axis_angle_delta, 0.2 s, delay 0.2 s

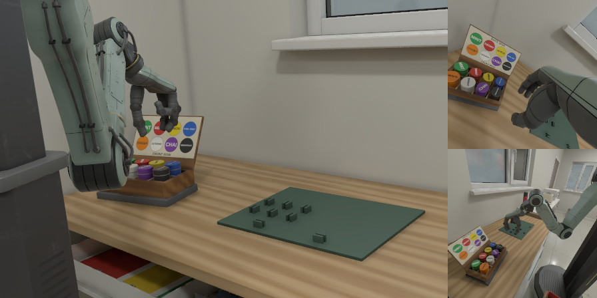R 574 180 1025, -1 4 -100, 95 -32 -2, 52, tips 20 20 148, 31 92 150, 8 92 150, -14 48 80. Base. Camera -542 -577 1274, 87 44 -23, 43 -90 -8

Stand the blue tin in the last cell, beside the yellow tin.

position: -0.7 -0.2 0.3; rotation: -0.13 0.41 0.90 1.7; gripper: 5.2; thumb: 0.0 0.0 0.0; index: 0.0 0.0 0.0; middle: 0.0 0.0 0.0; ring: 0.0 0.0 0.0
